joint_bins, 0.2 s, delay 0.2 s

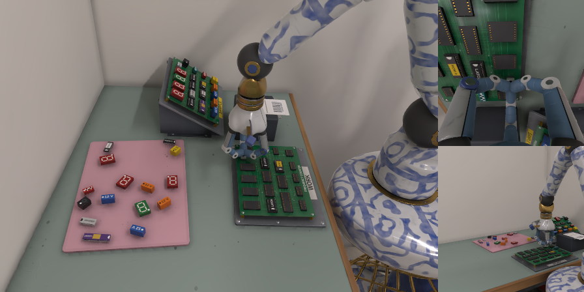R joints 2 19 -9 121 5 40 17, 434 -64 26, 0 0 -100, 86 -51 0, 0, tips 0 -8 129, 6 3 128, -6 3 129. Torso joints 484. Base. Camera 524 604 594, -3 -78 -63, -100 0 6

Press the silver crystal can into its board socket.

127 121 127 126 126 136 130 13 128 121 131 136 133 132 120 133 132 128 128 128 128
